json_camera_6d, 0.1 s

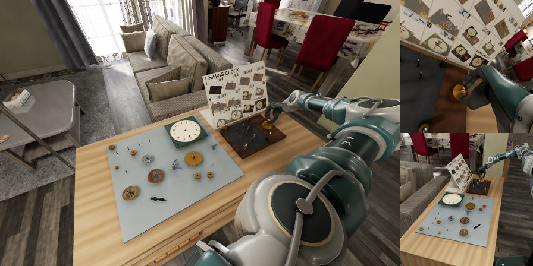R 383 -74 845, 1 68 73, -17 -72 68, 24, tips 15 27 124, 24 67 126, 7 67 125, -10 41 63, -21 39 57. Base. Head -49 47. Camera 649, 0 -68 -73
{"arm": {"position": [0.383, -0.074, 0.845], "rotation": [-0.985, 0.131, -0.112, -0.172, -0.717, 0.675], "gripper": 0.024, "thumb": [0.015, 0.027, 0.124], "index": [0.024, 0.067, 0.126], "middle": [0.007, 0.067, 0.125], "ring": [-0.010, 0.041, 0.063], "little": [-0.021, 0.039, 0.057]}, "base": [0.000, 0.000, 0.000], "head": [-0.849, 0.822]}

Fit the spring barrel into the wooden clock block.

{"arm": {"position": [0.383, -0.074, 0.845], "rotation": [-0.985, 0.130, -0.113, -0.172, -0.717, 0.676], "gripper": 0.024, "thumb": [0.015, 0.027, 0.124], "index": [0.024, 0.067, 0.126], "middle": [0.007, 0.066, 0.125], "ring": [-0.010, 0.040, 0.065], "little": [-0.021, 0.039, 0.060]}, "base": [0.000, 0.000, 0.000], "head": [-0.847, 0.822]}
